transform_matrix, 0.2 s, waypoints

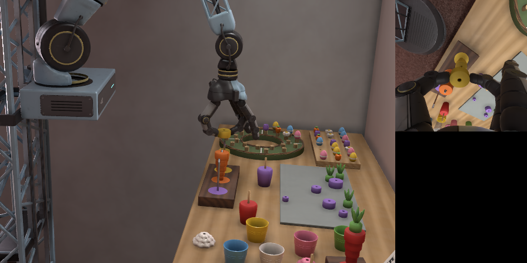R 531 86 149, 0 0 -100, 92 40 0, 37, tips 0 -34 158, 30 103 173, 0 26 160, -30 95 176. Base. Camera 415 -1494 636, 2 96 -29, 100 -1 3
matrix: -0.399 0.917 -0.004 0.531 0.917 0.399 -0.001 0.086 0.001 -0.005 -1.000 0.149; gripper: 0.037; thumb: 0.000 -0.034 0.158; index: 0.030 0.103 0.173; middle: 0.000 0.026 0.160; ring: -0.030 0.095 0.176
base: 0.000 0.000 0.000

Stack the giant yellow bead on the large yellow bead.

matrix: -0.399 0.917 -0.004 0.534 0.917 0.399 -0.001 0.086 0.001 -0.004 -1.000 0.139; gripper: 0.023; thumb: 0.000 -0.029 0.156; index: 0.030 0.108 0.170; middle: 0.000 0.017 0.157
